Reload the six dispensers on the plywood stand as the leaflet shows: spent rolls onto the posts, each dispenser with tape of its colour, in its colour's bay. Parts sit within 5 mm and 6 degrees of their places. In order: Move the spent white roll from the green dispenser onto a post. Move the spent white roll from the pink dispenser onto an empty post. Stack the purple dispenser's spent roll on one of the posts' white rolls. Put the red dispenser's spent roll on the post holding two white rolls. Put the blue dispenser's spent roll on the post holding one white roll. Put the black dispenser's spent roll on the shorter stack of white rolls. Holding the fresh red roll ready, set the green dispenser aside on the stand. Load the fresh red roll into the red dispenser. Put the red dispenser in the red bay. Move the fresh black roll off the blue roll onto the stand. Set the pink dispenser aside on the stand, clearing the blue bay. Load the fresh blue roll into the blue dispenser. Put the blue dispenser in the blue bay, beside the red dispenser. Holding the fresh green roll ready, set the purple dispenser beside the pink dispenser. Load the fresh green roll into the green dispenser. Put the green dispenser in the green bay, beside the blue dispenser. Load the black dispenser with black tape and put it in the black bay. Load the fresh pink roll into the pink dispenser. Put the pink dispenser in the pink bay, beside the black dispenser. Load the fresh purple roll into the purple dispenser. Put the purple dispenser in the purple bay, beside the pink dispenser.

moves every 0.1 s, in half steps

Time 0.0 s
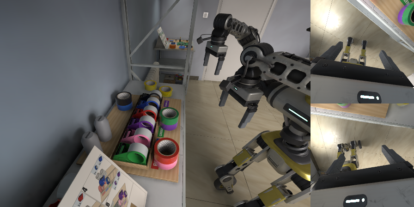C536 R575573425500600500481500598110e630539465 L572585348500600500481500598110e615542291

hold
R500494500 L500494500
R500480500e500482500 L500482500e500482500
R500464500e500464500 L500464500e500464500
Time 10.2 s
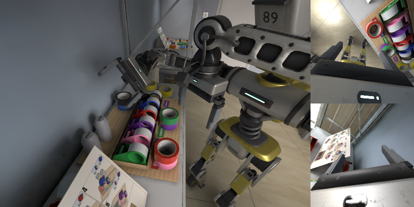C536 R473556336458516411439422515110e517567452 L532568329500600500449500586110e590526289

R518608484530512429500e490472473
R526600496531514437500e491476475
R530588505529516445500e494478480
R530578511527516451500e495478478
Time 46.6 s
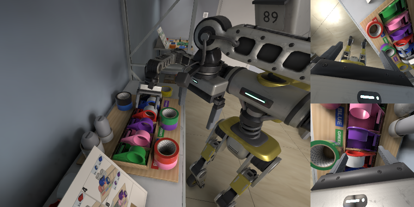C536 R490615397482594470404476483092e536571475 L532568329500600500449500586110e590525289

R519510527477520483500
R519510527475522482500
R516510528475522482500
R514510528475520482500e550518524
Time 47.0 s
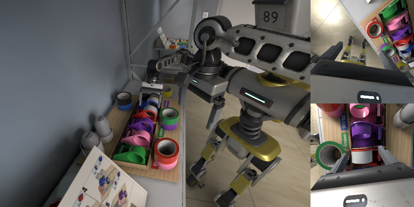C536 R494617402487590458401486501092e547574483 L532568329500600500449500586110e590525289

R511510523477518483500e543518520
R509508516483514486500
R506506512490510492500
R505504507
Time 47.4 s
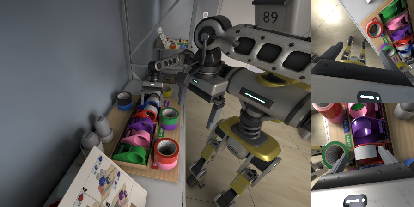C536 R497619407491583445401499515092e555577486 L532568329500600500449500586110e591526289

R502500502498502500500
R500500500
hold
hold
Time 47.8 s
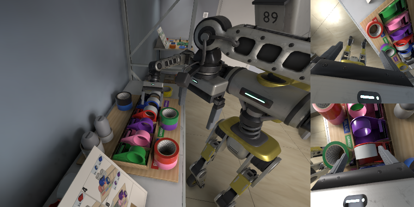C536 R497619407491583445401500516092e555577486 L532568329500600500449500586110e591526289

R496512499
R494526499
R490538498500500498500
R488544497
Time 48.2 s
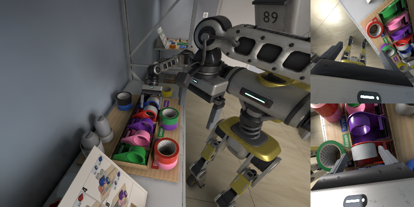C536 R495624407491583445401500516092e554576486 L532568329500600500449500586110e591526289

R491544496
R492538498
R496530499
R498524500
